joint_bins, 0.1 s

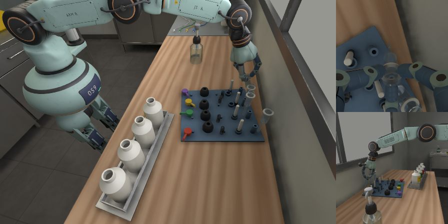R joints -8 74 27 -1 53 57, 789 116 130, 35 5 -94, 63 -75 20, 19, tips 0 -18 145, 15 8 145, -15 8 145. Torso joints 319. Base. Camera 642 -504 556, -23 64 -73, 97 23 -10

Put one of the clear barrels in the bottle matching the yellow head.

128 125 128 128 131 128 6 128 127 129 128 128 128 127 128 128 128 128 128 128
